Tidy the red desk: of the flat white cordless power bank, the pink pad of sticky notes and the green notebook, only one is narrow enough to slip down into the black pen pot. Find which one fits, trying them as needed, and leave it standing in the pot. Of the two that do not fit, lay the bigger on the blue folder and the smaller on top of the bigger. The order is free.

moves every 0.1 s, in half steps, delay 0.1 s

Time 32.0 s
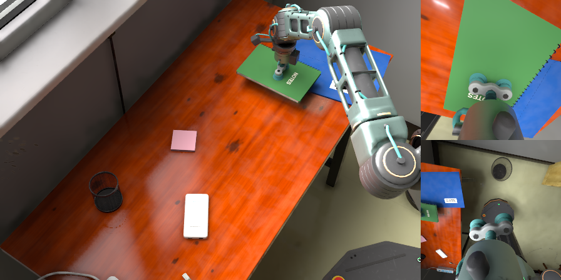C555 R685751531500600500599500483040e737677482 L558837551501600500543500590000e574734490

L611498528502490501500
L612502526502490501500
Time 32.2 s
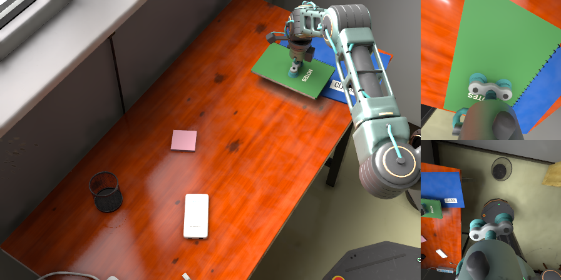C555 R685751531500600500599500483040e737677482 L569837554501600500539500592000e580734491

L610506525501488498500
L604514523501488498500
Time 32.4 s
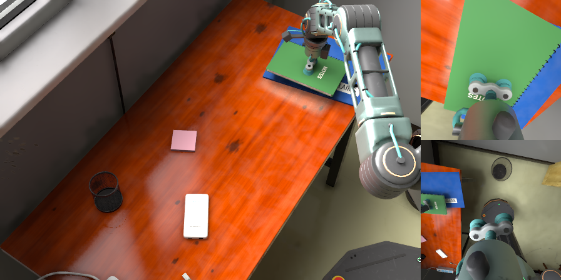C555 R685751531500600500599500483040e737677482 L581838557500600501536499593000e586735492

L592524521500490500500
L568536516500492500500
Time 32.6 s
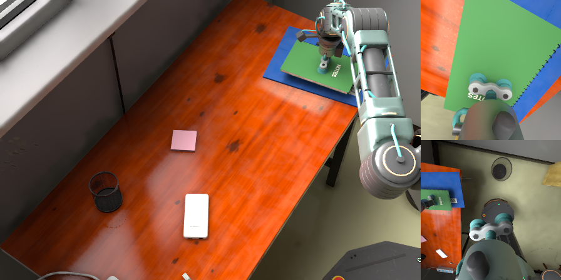C555 R685751531500600500599500483040e737677482 L592840559501600501532499595000e591738493

L543544510
L520540504
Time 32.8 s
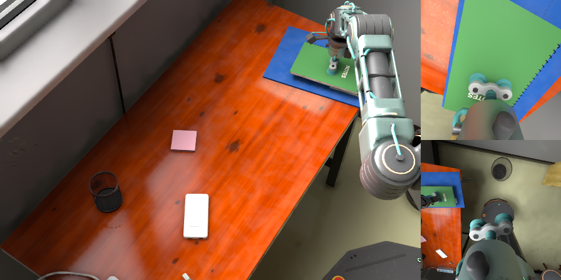C555 R685751531500600500599500483040e737677482 L598844561501600500529499596000e595744494

L504528501
L500514500
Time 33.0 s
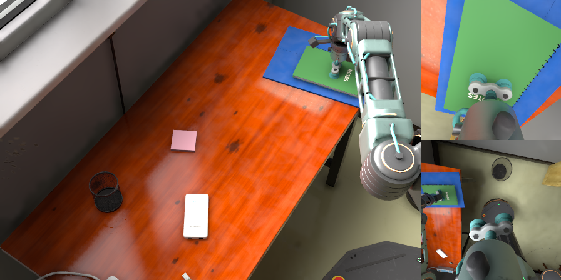C555 R685751531500600500599500483040e737677482 L600848561501600500529499596000e596749494

hold
L501504498503500499500
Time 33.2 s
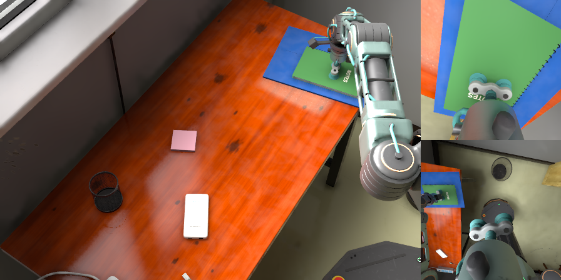C555 R685751531500600500599500483040e737677482 L600849561501600500529500596000e597751494

hold
hold
